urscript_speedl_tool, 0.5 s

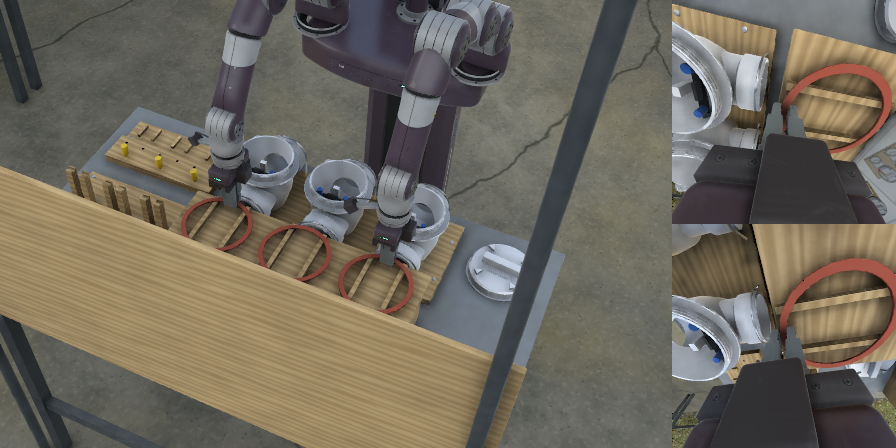R -187 1396 1276, 1 100 1, -40 1 -91, 10. L 150 1397 1125, 0 100 -1, -40 -1 -92, 10. Base. Camera 1559, 2 76 65, 100 -3 0

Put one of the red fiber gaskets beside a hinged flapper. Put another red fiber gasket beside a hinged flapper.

speedl(in_tool([0.002, -0.010, -0.034, 0.00, 0.00, 0.00]), a=5) # right
rq_move(255) # right
speedl(in_tool([0.001, -0.007, -0.036, 0.00, 0.00, 0.00]), a=5) # left
rq_move(255) # left
set_base([0.000, 0.000, 0.000])
